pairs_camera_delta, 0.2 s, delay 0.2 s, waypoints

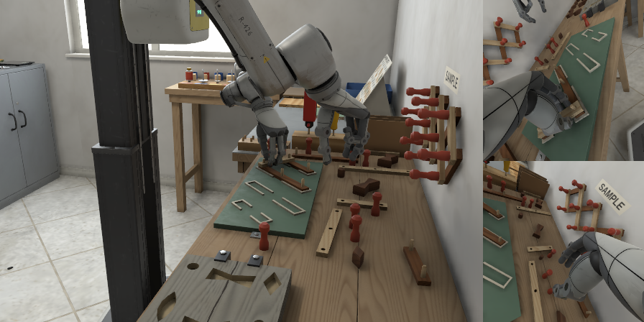R 194 -13 871, 0 94 33, 87 -16 47, 44, tips 14 20 134, 25 80 135, 7 81 135, -11 44 71. L 83 -4 1257, 3 95 32, -50 -26 83, 18, tips 15 -32 134, 26 -66 136, 7 -66 136, -11 -46 60. Camera 1275, 0 -95 -33

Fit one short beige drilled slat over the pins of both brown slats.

R: position x=+0 y=+0 z=+0 grip=-2 thumb thumb_x=+1 thumb_y=+1 thumb_z=+1 index index_x=+0 index_y=-1 index_z=+1 middle middle_x=+0 middle_y=-1 middle_z=+0 ring ring_x=+0 ring_y=+0 ring_z=+0 | L: position x=+0 y=+2 z=+1 rotation rx=+0.2 ry=-0.1 rz=+0.4 grip=+5 thumb thumb_x=+0 thumb_y=+3 thumb_z=+0 index index_x=+0 index_y=-3 index_z=+0 middle middle_x=+0 middle_y=-3 middle_z=+0 ring ring_x=+0 ring_y=+2 ring_z=+1
